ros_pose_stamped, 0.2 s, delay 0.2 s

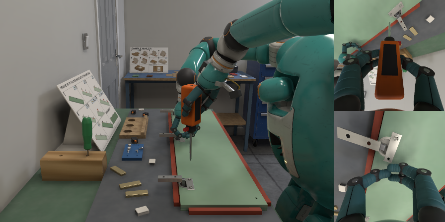R 406 -183 58, 0 0 -100, -93 -37 0, 0, tips 0 -6 129, 12 4 130, -12 4 130. L 414 107 251, 40 -35 -85, 65 76 -1, 35, tips 0 27 145, 12 -26 146, -12 -26 145. Base. Camera 498 859 461, -2 -96 -27, -100 2 1
right_pose: {position: {x: 0.4064, y: -0.1832, z: 0.0577}, orientation: {x: -0.829, y: 0.560, z: 0.002, w: 0.000}}
right_gripper: {position: 0.0000}
right_thumb: {thumb_x: 0.0000, thumb_y: -0.0058, thumb_z: 0.1291}
right_index: {index_x: 0.0115, index_y: 0.0040, index_z: 0.1301}
right_middle: {middle_x: -0.0115, middle_y: 0.0037, middle_z: 0.1302}
left_pose: {position: {x: 0.4143, y: 0.1071, z: 0.2513}, orientation: {x: 0.333, y: 0.901, z: -0.100, w: 0.259}}
left_gripper: {position: 0.0355}
left_thumb: {thumb_x: 0.0000, thumb_y: 0.0266, thumb_z: 0.1454}
left_index: {index_x: 0.0115, index_y: -0.0261, index_z: 0.1458}
left_middle: {middle_x: -0.0115, middle_y: -0.0258, middle_z: 0.1453}
base: {forward: 0.0000, left: 0.0000, turn_left: 0.000}

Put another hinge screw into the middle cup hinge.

right_pose: {position: {x: 0.4162, y: -0.1796, z: 0.0828}, orientation: {x: -0.812, y: 0.583, z: 0.002, w: 0.001}}
right_thumb: {thumb_x: 0.0000, thumb_y: -0.0103, thumb_z: 0.1289}
right_index: {index_x: 0.0115, index_y: 0.0094, index_z: 0.1301}
right_middle: {middle_x: -0.0115, middle_y: 0.0092, middle_z: 0.1301}
left_pose: {position: {x: 0.4297, y: 0.1288, z: 0.2521}, orientation: {x: 0.339, y: 0.899, z: -0.102, w: 0.258}}
left_gripper: {position: 0.0205}
left_thumb: {thumb_x: 0.0000, thumb_y: -0.0041, thumb_z: 0.1330}
left_index: {index_x: 0.0115, index_y: 0.0009, index_z: 0.1356}
left_middle: {middle_x: -0.0115, middle_y: 0.0002, middle_z: 0.1350}
base: {forward: 0.0000, left: -0.0001, turn_left: 0.000}
